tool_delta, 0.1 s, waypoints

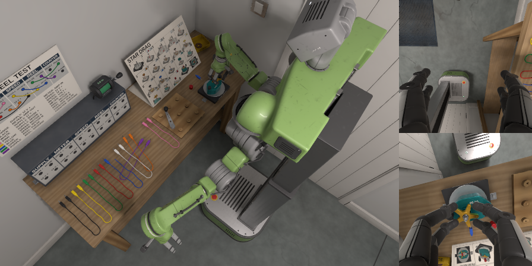R 153 1197 967, 0 100 -1, -77 -1 -64, 26, tips 18 -22 147, 18 21 146, -18 22 146, -18 -22 147. L -94 1157 166, 0 100 1, -79 -1 62, 126, tips 18 74 147, 18 -74 147, -18 -74 147, -18 74 147. Base. Camera 1309, 4 88 47, 100 -4 0

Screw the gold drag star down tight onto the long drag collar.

R497493499500499418499t500500500i500501500m500500500r500500500 L500500500501500501500 B501500500
